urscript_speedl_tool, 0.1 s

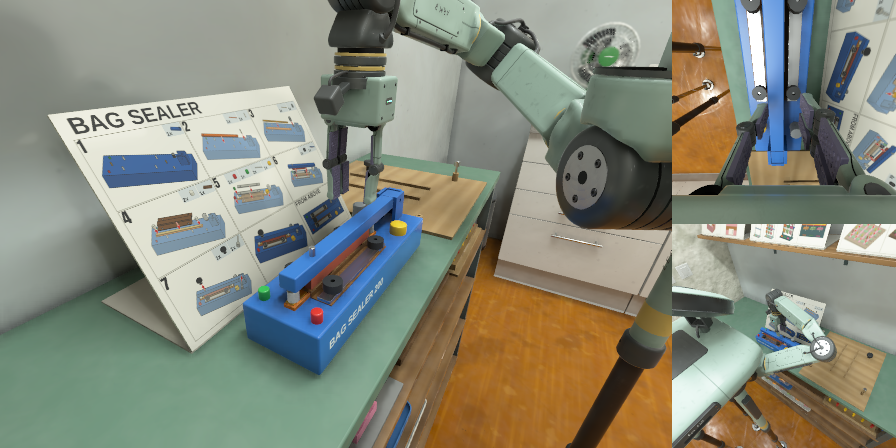R 26 171 461, -2 100 1, -86 -2 52, 39. Base. Camera 323, 0 45 89, 100 0 0

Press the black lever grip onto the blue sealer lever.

speedl(in_tool([-0.250, 0.084, -0.004, 0.00, 0.00, 0.00]), a=5)
rq_move(160)
set_base([0.000, 0.000, 0.00])
